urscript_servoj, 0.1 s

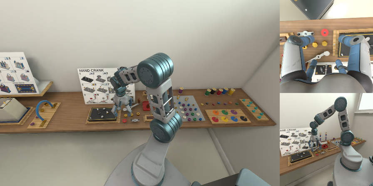R joints 72 -76 12 121 0 46 2, 433 -139 94, 0 0 -100, 100 2 0, 104, tips 0 -62 158, 62 0 158, 0 62 158, -62 0 158. Torso joints 568. Base. Head -43 45. Camera -1 107 743, 52 -48 -71, -68 -73 0
servoj([1.2641, -1.3256, 0.2173, 2.1174, 0.0009, 0.8054, 0.0379])
rq_move(89)
set_thumb([0.000, -0.062, 0.158])
set_index([0.062, 0.000, 0.158])
set_middle([0.000, 0.062, 0.158])
set_ring([-0.062, 0.000, 0.158])
set_torso([0.568])
set_base([0.000, 0.000, 0.0000])
set_head([-0.7526, 0.7845])

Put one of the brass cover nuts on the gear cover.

servoj([1.2839, -1.3314, 0.2431, 2.1439, -0.0008, 0.7540, -0.0080])
rq_move(121)
set_thumb([0.000, -0.051, 0.158])
set_index([0.051, 0.000, 0.158])
set_middle([0.000, 0.050, 0.158])
set_ring([-0.050, 0.000, 0.158])
set_base([0.000, 0.000, -0.0002])
